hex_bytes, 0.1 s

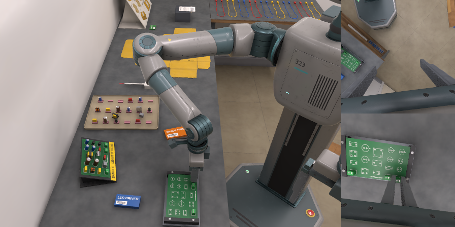R 93 940 662, 0 100 0, 6 0 100, 15. L 349 630 337, 0 100 0, 73 0 -69, 128. Base. Camera 992, 0 68 73, 100 -1 0

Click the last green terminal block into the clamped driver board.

800800800800800800FFF800800800800800800000800800800
